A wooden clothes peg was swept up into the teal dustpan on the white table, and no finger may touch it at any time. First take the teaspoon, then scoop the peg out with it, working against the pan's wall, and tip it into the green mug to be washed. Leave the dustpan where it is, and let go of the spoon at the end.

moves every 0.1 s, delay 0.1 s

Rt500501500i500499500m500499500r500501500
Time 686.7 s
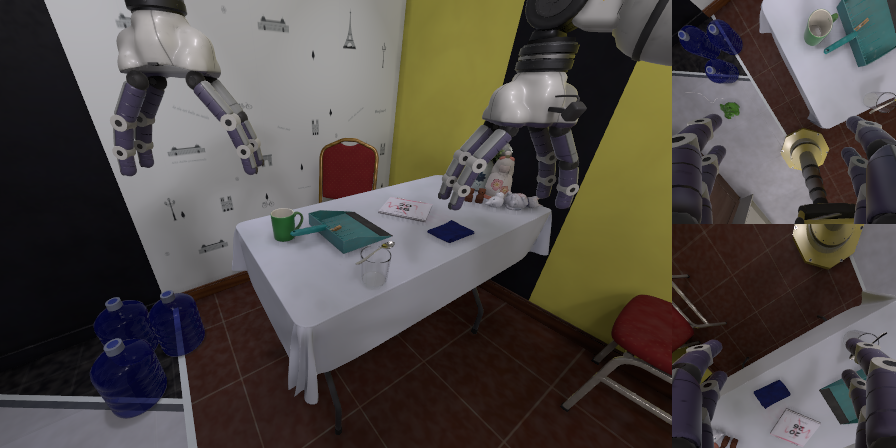C528 R590554386500600500400500497202t529383735i529616735m471616735r471384735e659492292 L426534382500600500600500504202t529617735i529383735m471383735r471617735e371476281

R495500502500495500500t500512500i500488500m500488500r500512500 L490500494
R487500504500487500500 L473500485
R480500505500482500500t500510499i500489499m500489499r500511499 L461499478e464498476
R479499506500482500500t500506499i500490499m500490499r500510499 L458499476e463499474
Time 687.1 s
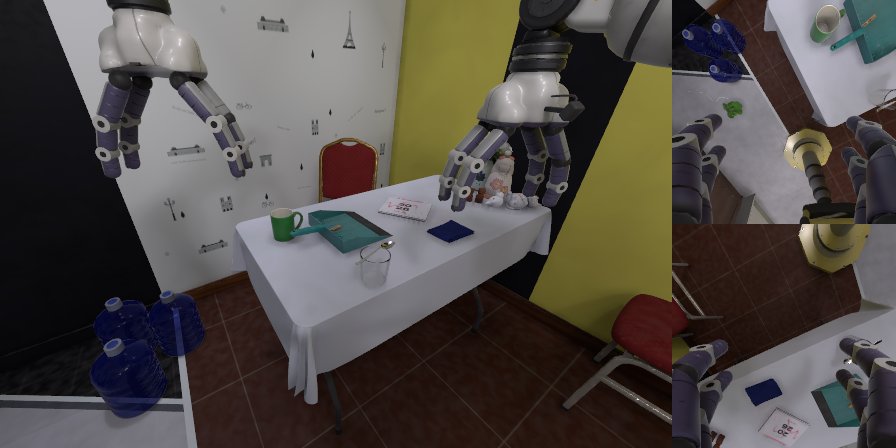C528 R587554387500600500401500484184t529395735i529605735m471605735r471395735e658492294 L419534377499600500600501504202t529617735i529383735m471383735r471617735e366476278

R481500506500482500500t500505500i500489500m500489500r500511500 L460499477e465501475
R481501506500482500500t500506500i500488500m500488500r500512500 L460501478e462511482
R481500506501483500500t500508500i500488500m500488500r500513500 L461501478e461516486
R481500506501483500500t500508500i500488500m500488500r500512500 L460500478e466513483
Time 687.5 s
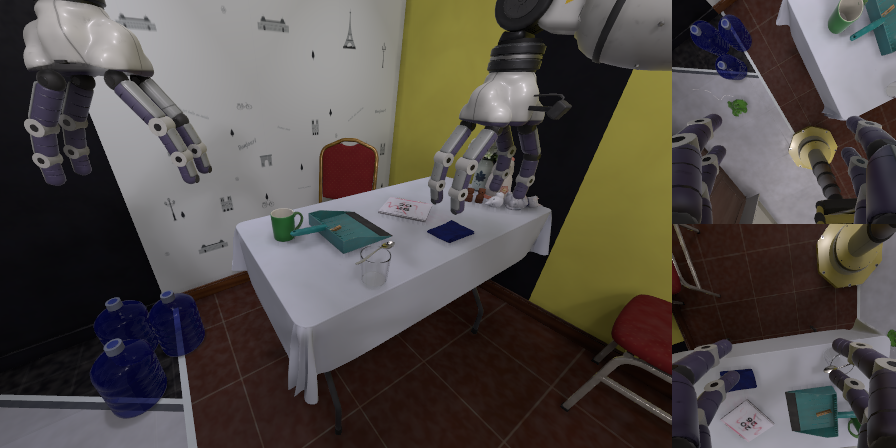C528 R578554389500600500410499456164t529402734i529592735m471591735r471408735e652493300 L401534367500600502600500503202t529617735i529383735m471383735r471617735e349477266

R481500506500482500500t500508500i500488500m500488500r500512500 L460499477e471509480
R481500506500482500500t500508500i500488500m500488500r500512500 L460500477e473509478
R480501507500482500500t500509500i500488500m500488500r500512500 L460501478e475509478
R481500505501483500500t500510500i500488500m500488500r500512500 L461500478e476510479
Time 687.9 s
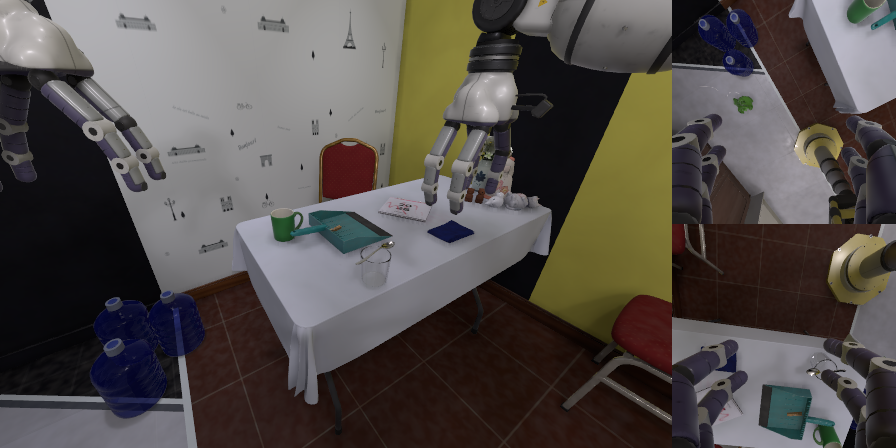C528 R569554392500600499427499432138t529413734i529577734m471577734r471424734e646494305 L384534357501600501600499503202t529617735i529383735m471383735r471617735e334482256

R486500504501488500500t500510500i500488500m500488500r500512500 L472499484e484507485
R494500502501495500500t500510500i500488500m500488500r500512500 L487500492
Rt500510500i500488500m500488500r500512500
Rt500510500i500488500m500488500r500512500
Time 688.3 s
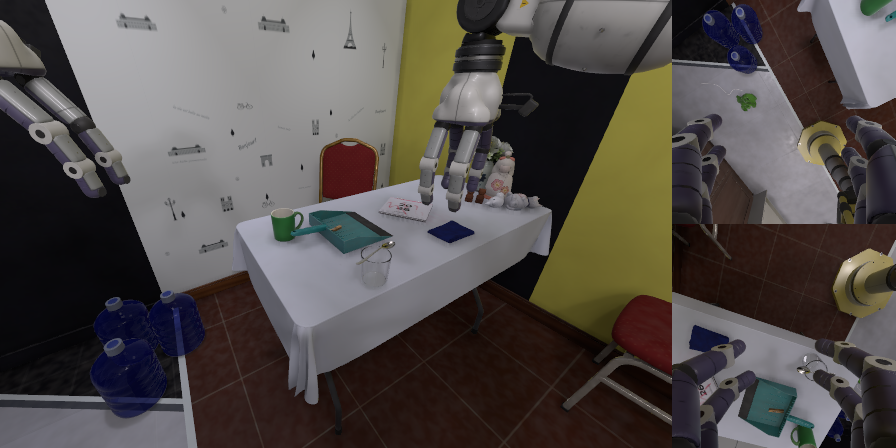C528 R565554394500600500438500421111t529426734i529562734m471562734r471438734e642494308 L374534351501600501600499503202t529617735i529383735m471383735r471617735e325486249

Rt500512500i500488500m500488500r500512500
Rt500512500i500488500m500488500r500512500 L500500501
R500500500t500512500i500488500m500488500r500512500
Rt500512500i500488500m500488500r500512500 L500500501
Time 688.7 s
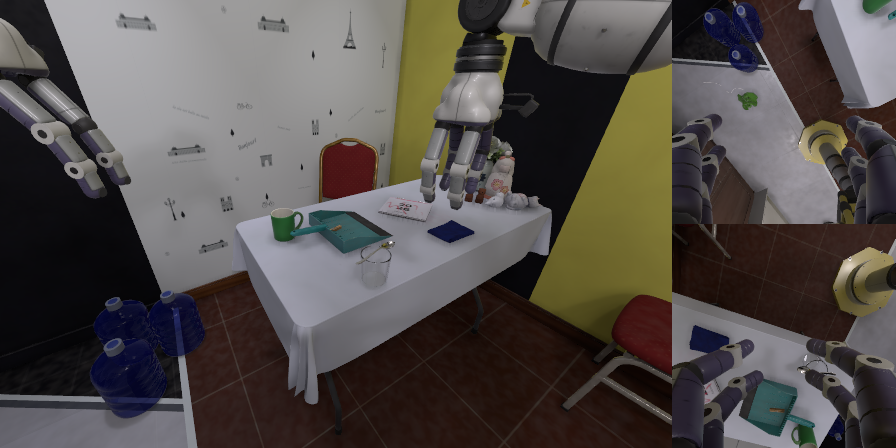C528 R565554394500600500438500422082t529440734i529548735m471548735r471452735e642494308 L374534352500600500600500504202t529617735i529383735m471383735r471617735e326485249

R500500500t500512500i500488500m500488500r500512500
Rt500512500i500488500m500488500r500512500
Rt500512500i500489500m500489500r500511500
Rt500512500i500495500m500495500r500505500
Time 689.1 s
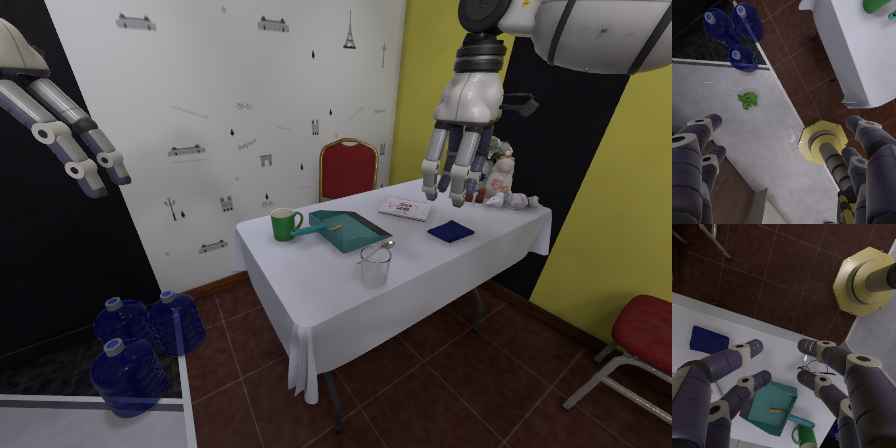C528 R565554394500600500438500422052t529456734i529533735m471533735r471467735e642494308 L374534352500600500600500504202t529617735i529383735m471383735r471617735e326485250

Rt500512500i500496500m500496500r500504500
Rt500503500
Rt500506498i500486496m500486496r500513496
Rt500503500i500499500m500499500r500501500
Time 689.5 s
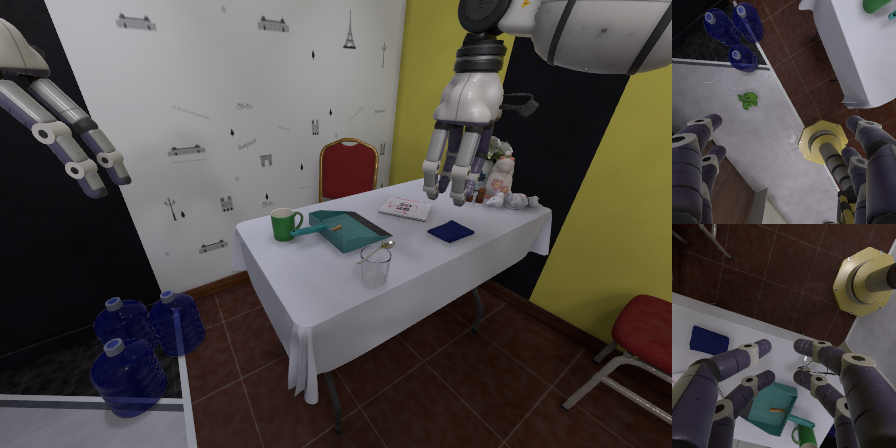C528 R565554394500600500438500422036t529467734i529528734m471528734r471472734e642494308 L374534352500600500600500504202t529617735i529383735m471383735r471617735e326485250

hold
R500500500500499500500t500502501r500494502
R500500500500491500500t500504499i500493498m500493498r500507498
R500500500500479500500t500502500i500501500m500501500r500499500
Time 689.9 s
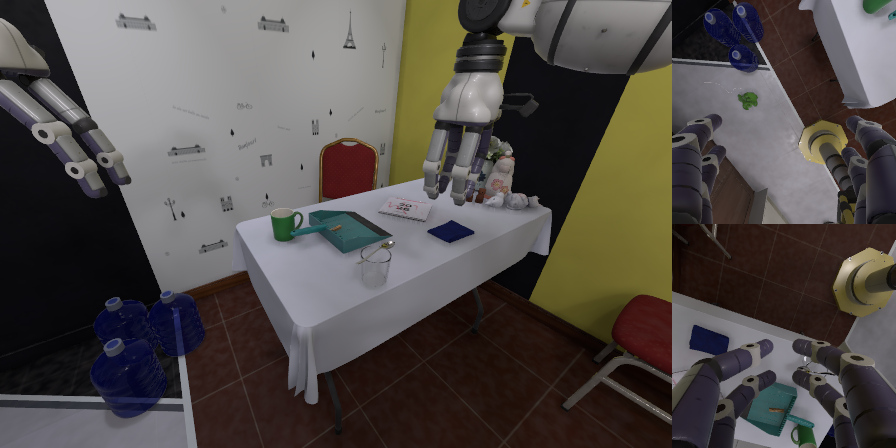C528 R565554394500600500440500420030t529471734i529527734m471527734r471473734e642494308 L374534352500600500600500504202t529617735i529383735m471383735r471617735e326485250

R500500500500467500500
R500500500499460500500t500499501e501509506
R500500500500455499500
R499500500500453499500
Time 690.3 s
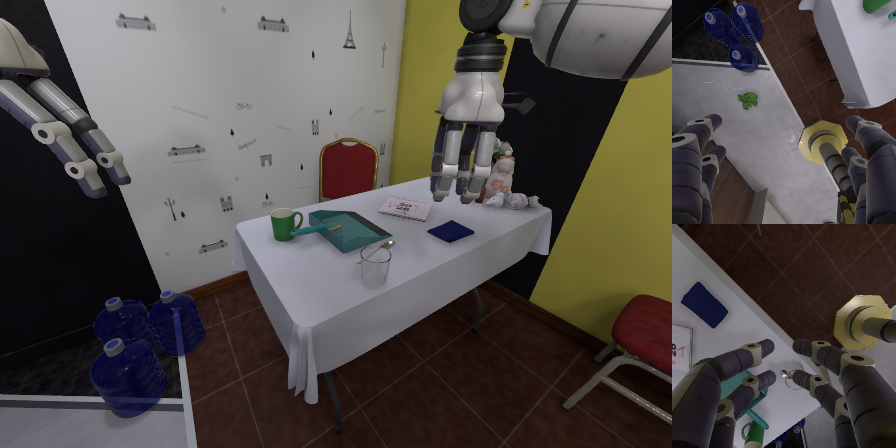C528 R565553394499600500490500401029t529472734i529527734m471527734r471473734e643498310 L374534352500600500600500504202t529617735i529383735m471383735r471617735e326485250

R500501500500454500500
R500501501500453500500e502510506
R500501500500454499500
R500500499500454499500
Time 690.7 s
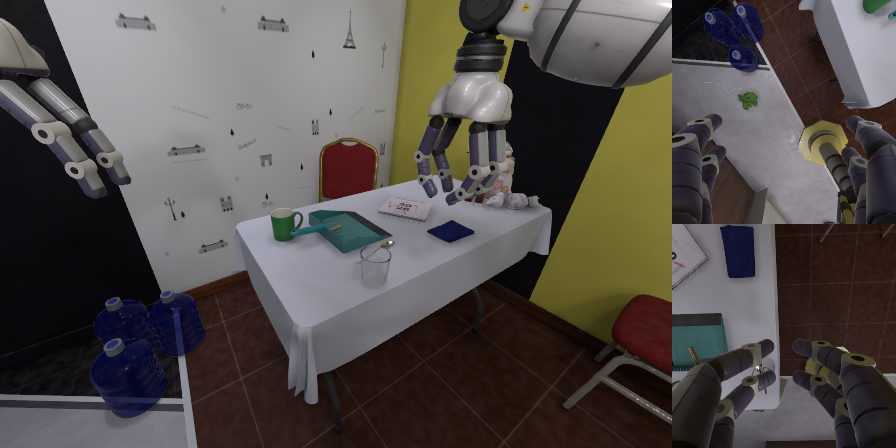C528 R564553394500600500559500419030t529472735i529527734m471527734r471473734e644503313 L374534352500600500600500504202t529617735i529383735m471383735r471617735e326485250

R500501500500456500500e501507504
R500501501500463500500e499495497
R497500499499470500500
R493502498499478500500e496499502
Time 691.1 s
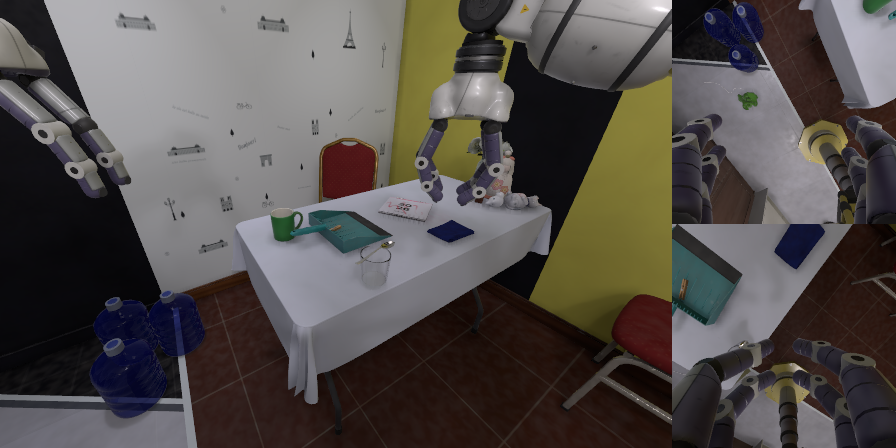C528 R564554394500600500596500471030t529472735i529527734m471527734r471473734e644505314 L374534352500600500600500504202t529617735i529383735m471383735r471617735e326485250

R490506499499483500500e494501504
R487505498499483500500 L500500500
R487504498499483500500
R488505499499483500500
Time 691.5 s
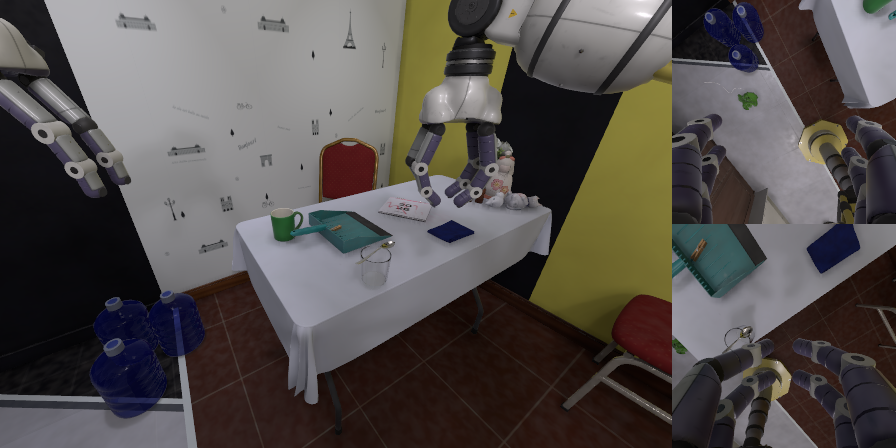C528 R560555393500600498600500501030t529472735i529527734m471527734r471473734e642506316 L374534352500600500600500504202t529617735i529383735m471383735r471617735e326485250

R488505498499483500500
R488505498499483500500e492499504
R487505498499483500500e491492500
R487505498499483500500e490491500
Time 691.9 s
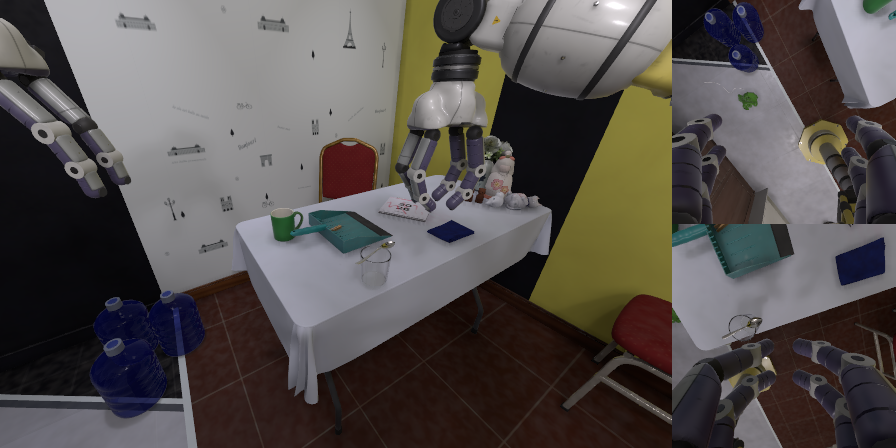C528 R554558392501600497596500528030t529472735i529527734m471527734r471473734e638507319 L374534352500600500600500504202t529617735i529383735m471383735r471617735e326485250

R489505499499483500500
R489504499500483500500
R488505498500483500500
R487505498499483499500
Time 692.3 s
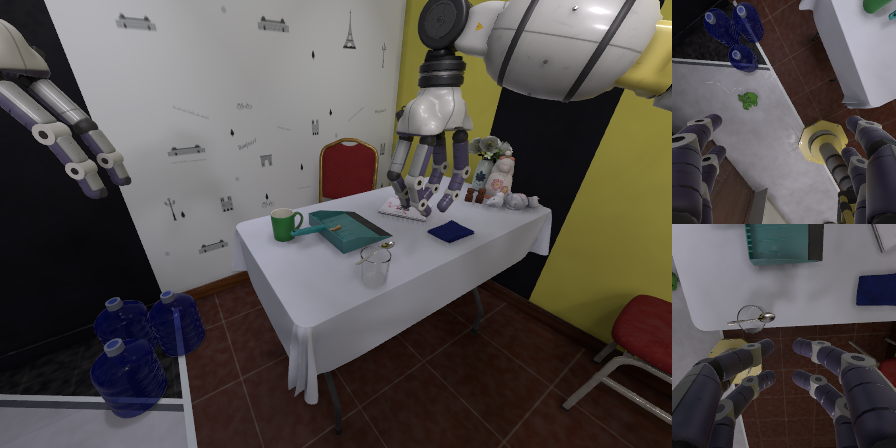C528 R549560391502600496585500553030t529472735i529527734m471527734r471473734e634506320 L374534352500600500600500504202t529617735i529383735m471383735r471617735e326485250

R487505499499482499500e488499504
R487505498499482499500e489492499
R488504497499483499500e489491499
R488504498500483500500e492496501
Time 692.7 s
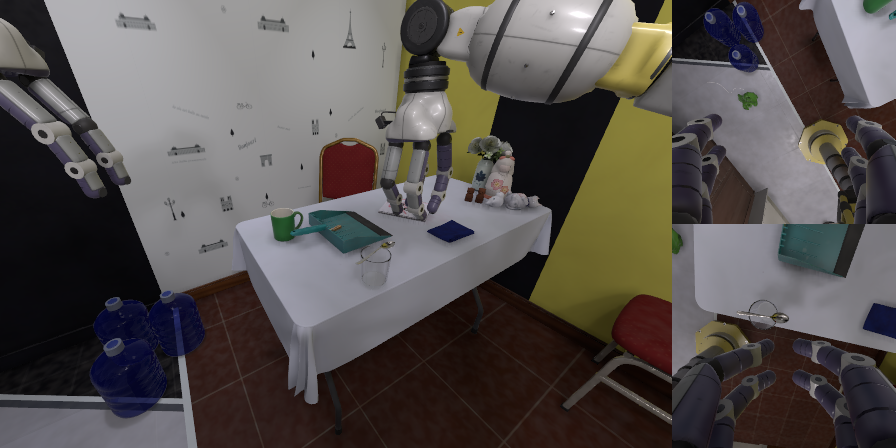C528 R544562390505600495567500575030t529472735i529527734m471527734r471473734e629505322 L374534352500600500600500504202t529617735i529383735m471383735r471617735e326485250

R488505499500483500500e492501504
R488506498500482499500
R488506498500483499500
R488506498499483499500
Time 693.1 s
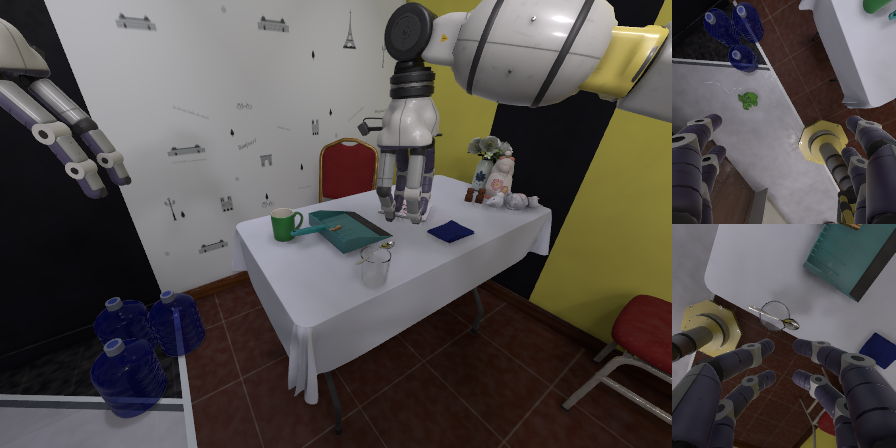C528 R538564389508600497544500590030t529472735i529527734m471527734r471473734e625505323 L374534352500600500600500504202t529617735i529383735m471383735r471617735e326485250

R487505498499483499500
R487505498500483499500
R488506497500483499500
R488506498500482499500e492498501
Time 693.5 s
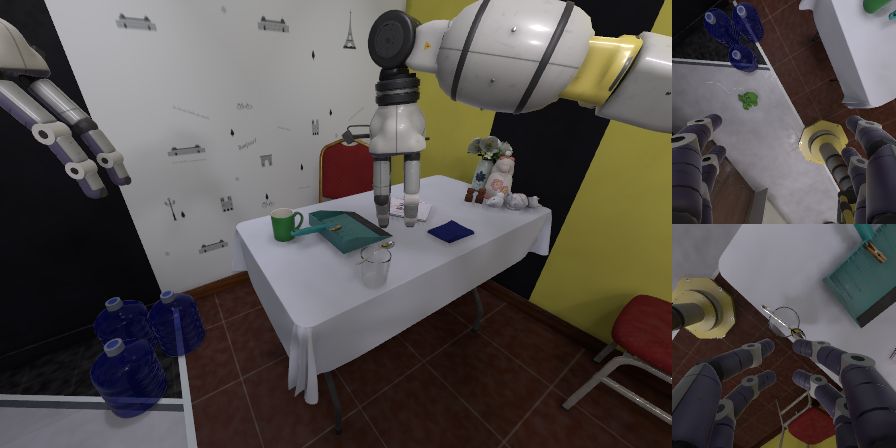C528 R533567389510599498518500598030t529472735i529527734m471527734r471473734e621507326 L374534352500600500600500504202t529617735i529383735m471383735r471617735e326485250

R487506498500482499500e491490497
R487505497500483499500e492490496
R489506498500483499500e494496499
R488508498500483500500
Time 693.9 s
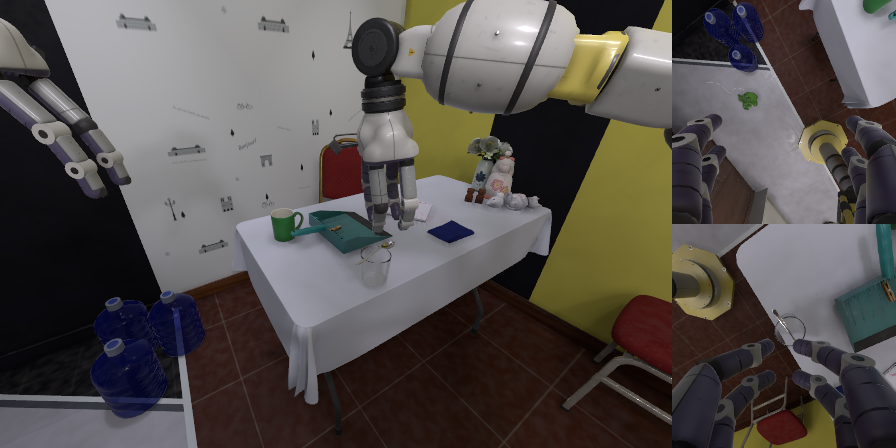C528 R528569388512599501490500599030t529472735i529527734m471527734r471473734e617505326 L374534352500600500600500504202t529617735i529383735m471383735r471617735e326485250

R488508498501483500500
R488508497501483499500
R488509497500483499500
R488512498500483500500
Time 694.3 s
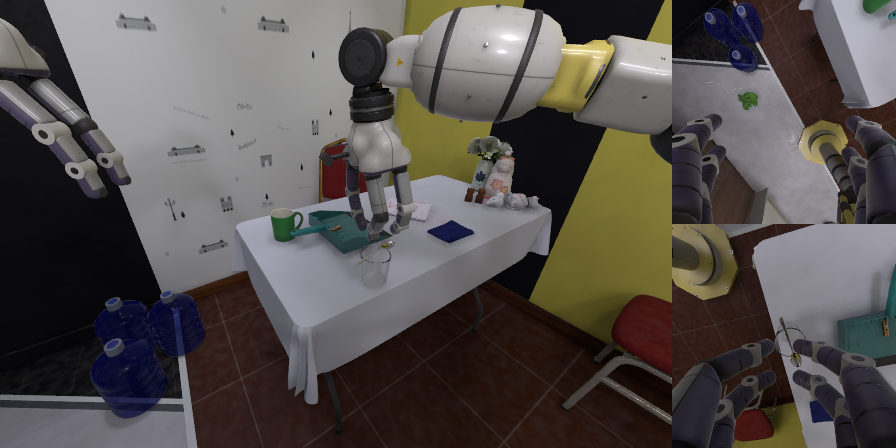C528 R522573387513599505463500593030t529472735i529527734m471527734r471473734e614506327 L374534352500600500600500504202t529617735i529383735m471383735r471617735e326485250

R488513498501483500500
R488513498501482500500e498504503
R490510498500486499500
R495504499500493500500
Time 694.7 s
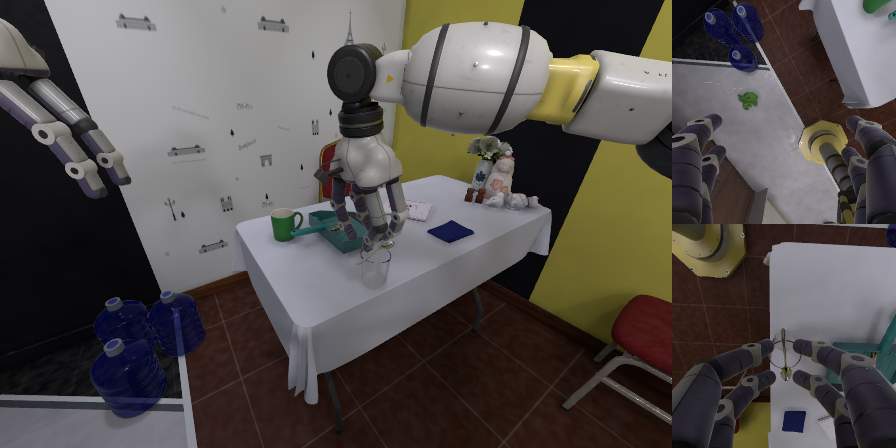C528 R517579386512599509439500580030t529472735i529527734m471527734r471473734e613509329 L374534352500600500600500504202t529617735i529383735m471383735r471617735e326485250

hold
R501499500
hold
hold
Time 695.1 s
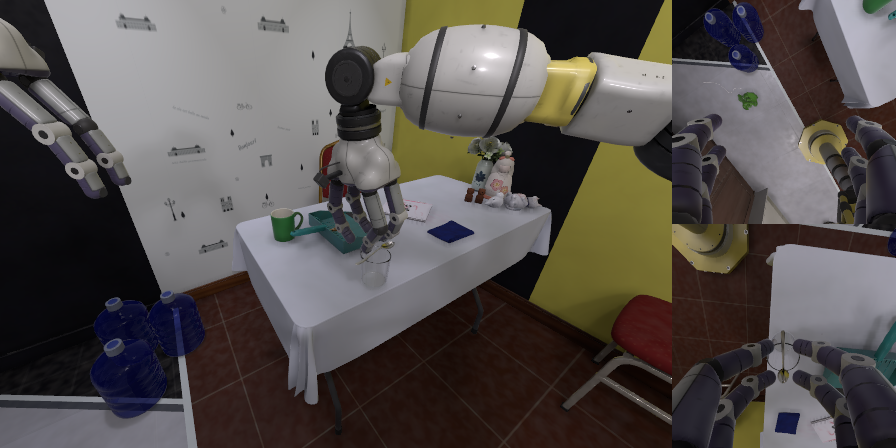C528 R516579386512599510437500578030t529472735i529527734m471527734r471473734e613510329 L374534352500600500600500504202t529617735i529383735m471383735r471617735e326485250

hold
R501500500
hold
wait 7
R500508500t500505500i500496500m500496500r500504500
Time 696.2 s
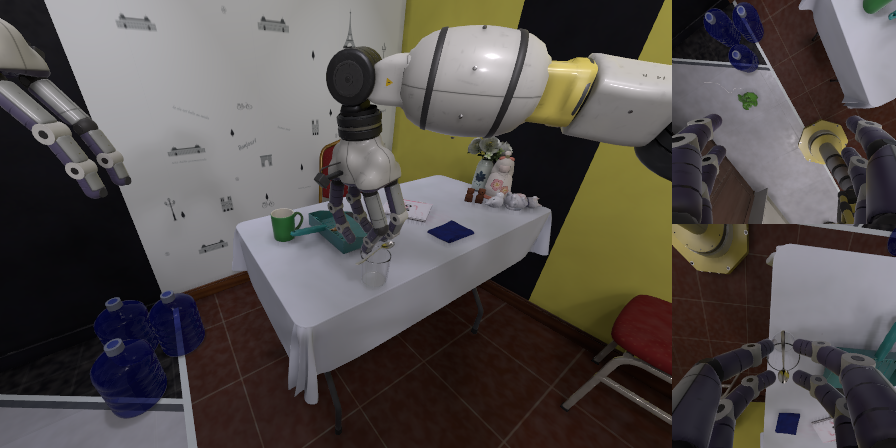C528 R516579386512599510437500578030t529472735i529527734m471527734r471473734e613510329 L374534352500600500600500504202t529617735i529383735m471383735r471617735e326485250

R500515499
R500518499t500505500
R499516499t500502499i500497499m500497499r500503499
R499517499t500508497i500489496m500489496r500511496
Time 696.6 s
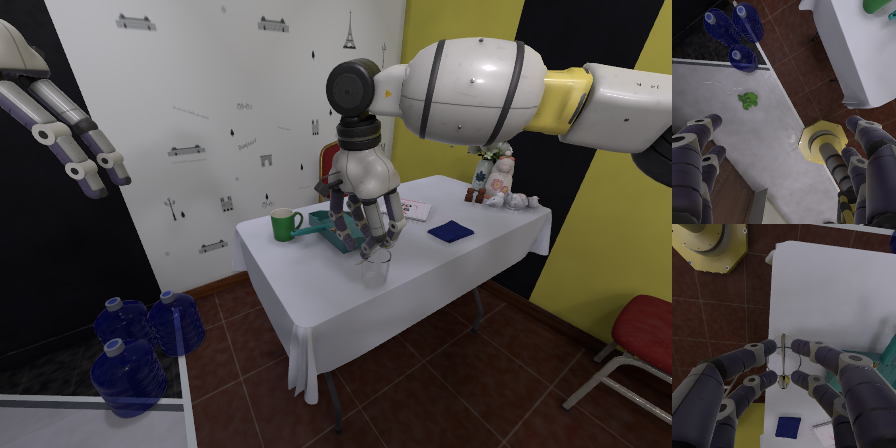C528 R516585386512599510437500578021t529477735i529524734m471524734r471476734e614512330 L374534352500600500600500504202t529617735i529383735m471383735r471617735e326485250

R500517500t500503499i500497499m500497499r500503499
R501513500t500507498i500491497m500491497r500509497
R500509500t500496502i500505503m500505503r500495503
R500508500
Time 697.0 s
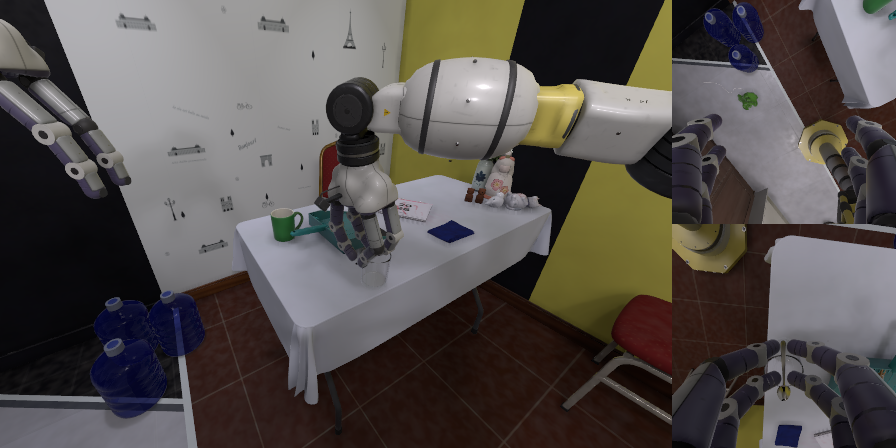C528 R516591386512599510437500578009t529482733i529517732m471517732r471483732e615515332 L374534352500600500600500504202t529617735i529383735m471383735r471617735e326485250

R500509500m500506503
hold
hold
hold
